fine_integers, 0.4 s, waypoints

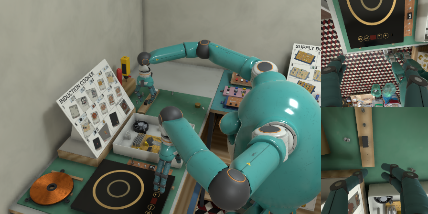R 599 -308 93, 0 1 -100, -100 9 0, 30, tips 0 -24 146, 12 23 147, -12 23 147. L 346 289 198, 0 -1 -100, -26 -96 1, 126, tips 0 75 145, 12 -74 147, -12 -74 147. Base. Camera 205 1040 976, 19 -81 -55, -97 -23 1
59887,-30831,9255,-21179,23174,96,2997,0,-2380,14589,1151,2343,14692,-1152,2310,14690,34581,28892,19802,31060,-4163,-37,12610,0,7514,14544,1152,-7405,14655,-1151,-7405,14655,0,0,0

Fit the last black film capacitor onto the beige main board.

61593,-36263,7415,-21162,23162,-13,2982,0,-2376,14594,1151,2331,14697,-1151,2298,14696,34595,28915,19783,31060,-4165,-47,12610,0,7514,14545,1152,-7405,14655,-1151,-7405,14655,-11,-11,-1
